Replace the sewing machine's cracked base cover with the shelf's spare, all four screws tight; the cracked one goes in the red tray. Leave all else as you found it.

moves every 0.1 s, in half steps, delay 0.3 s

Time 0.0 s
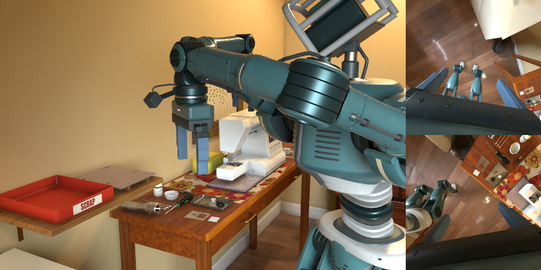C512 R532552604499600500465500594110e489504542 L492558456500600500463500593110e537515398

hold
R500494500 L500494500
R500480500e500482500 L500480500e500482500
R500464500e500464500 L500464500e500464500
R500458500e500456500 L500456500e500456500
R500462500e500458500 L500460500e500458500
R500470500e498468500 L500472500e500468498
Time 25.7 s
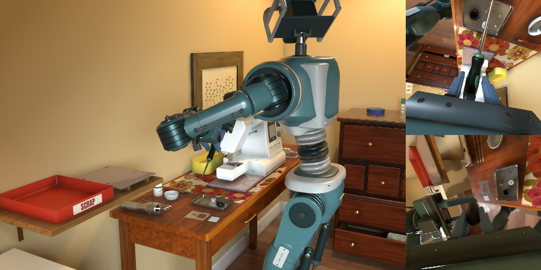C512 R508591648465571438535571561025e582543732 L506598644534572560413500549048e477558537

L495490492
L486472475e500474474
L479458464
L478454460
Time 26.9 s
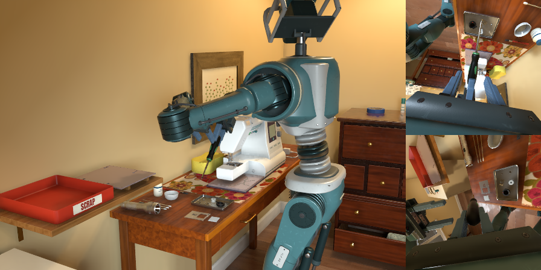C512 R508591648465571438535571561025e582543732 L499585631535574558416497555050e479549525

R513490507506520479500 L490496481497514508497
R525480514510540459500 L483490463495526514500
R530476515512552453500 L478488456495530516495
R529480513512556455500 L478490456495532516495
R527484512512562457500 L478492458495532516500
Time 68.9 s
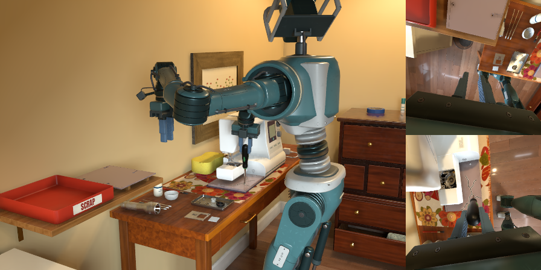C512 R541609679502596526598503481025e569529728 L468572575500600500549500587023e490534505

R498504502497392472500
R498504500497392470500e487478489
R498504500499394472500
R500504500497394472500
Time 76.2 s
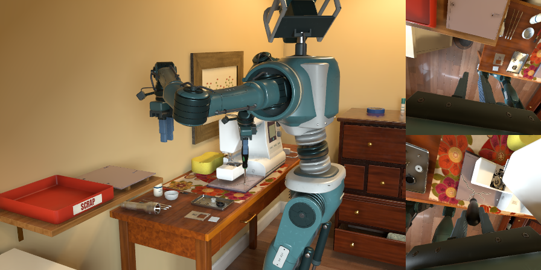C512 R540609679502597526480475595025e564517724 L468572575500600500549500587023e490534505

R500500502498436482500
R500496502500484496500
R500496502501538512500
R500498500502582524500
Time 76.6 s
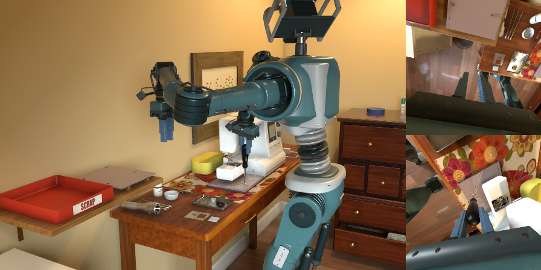C512 R541609679502597526421485560025e564516723 L468572575500600500549500587023e490534505

R500500500503602528500
R500500500503606528500e507518509
R498498500501606530500
R500498502501606530500
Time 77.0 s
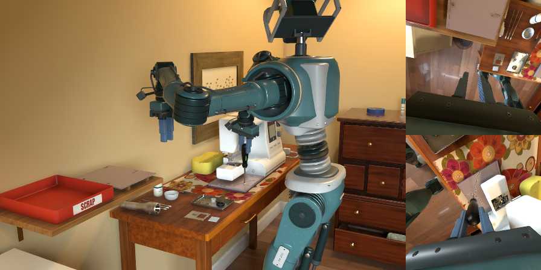C512 R541608679501597526437481575025e565517724 L468572575500600500549500587023e490534505

R500500500501606528500e509518507
R500500500503606528500
R500500500503606528500
R502500502503606530500
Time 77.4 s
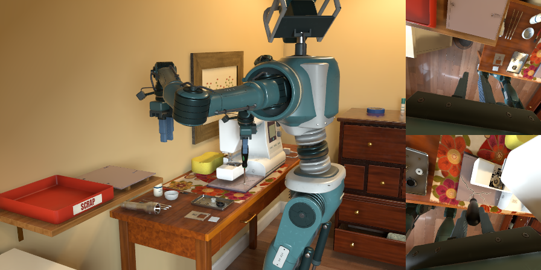C512 R540608679501597526515474596025e567522726 L468572575500600500549500587023e490534505

R502500502501606530500
R502500500501606530500e508518503
R500500498503606530500
R502500498503606528500
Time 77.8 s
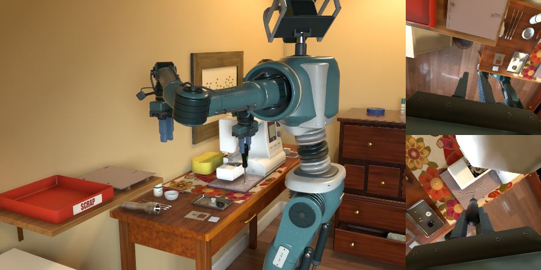C512 R541608680501597526588486545025e570528728 L468572575500600500549500587023e490534505

R502500500501606528500
R502500502503606530500
R500500500503606530500e506516503
R500500498501606530500e502504500
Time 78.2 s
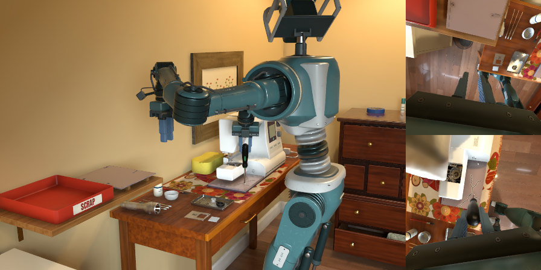C512 R541608679502597526594507468025e572533729 L468572575500600500549500587023e490534505

R500500498503606528500
R502500498503606528500
R502500498503606528500e506520503
R500500498503606530500
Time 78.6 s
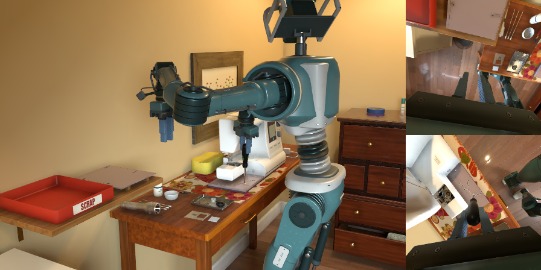C512 R541608679501597526539523411025e573536730 L468572575500600500549500587023e490534505

R498500498503606530500
R500500498501606528500
R500500498501606528500e508520501
R498500500503606530500
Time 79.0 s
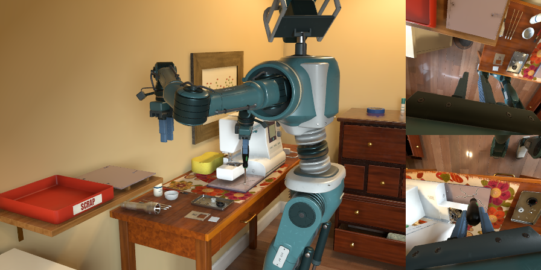C512 R541608679501596526468525409025e574539730 L468572575500600500549500587023e490534505

R498500500503606530500
R500500500502598526500e504518498
R500504500501560516500
R500506502501522506500
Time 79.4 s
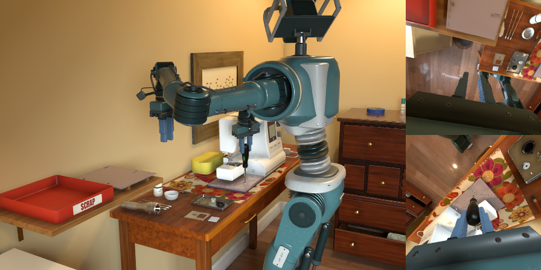C512 R541608679501597526405509470025e576546730 L468572575500600500549500587023e490534505

R500506502
R500504500
hold
hold
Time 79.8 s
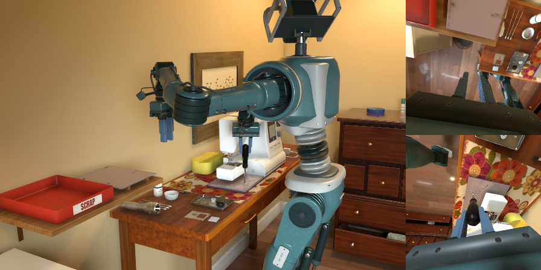C512 R541609679501596526400499507025e577547729 L468572575500600500549500587023e490534505

R500504500499454488500
R500504500498410476500
R500504502497394470500
R500504502497392470500e492474501
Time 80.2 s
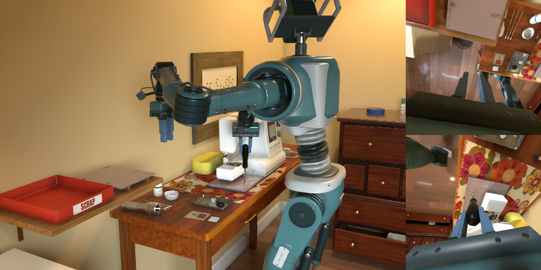C512 R541609679501596527400500504025e576547729 L468572575500600500549500587023e490534505

R500504502497392470500
R500504502497392470500
R500504502497392470500
R502504502497392472500e494472501
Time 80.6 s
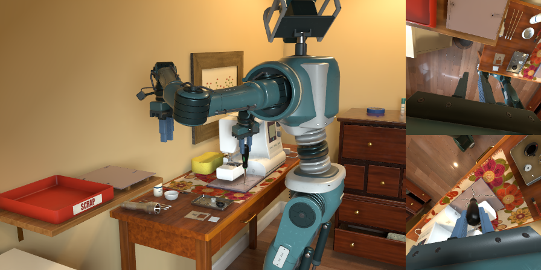C512 R541609679502596527422518441025e575543730 L468572575500600500549500587023e490534505

R500504502495390470500
R500504502497390470500
R500504502497392470500
R500504502497392470500e492474499
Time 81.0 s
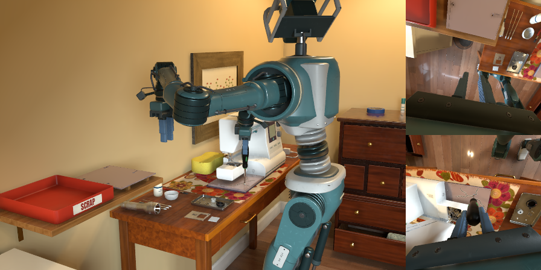C512 R541609679501596527503526404025e573536729 L468572575500600500549500587023e490534505

R498504502497392470500
R498504502497392470500
R498504502497392470500
R498504502497392470500e494476499
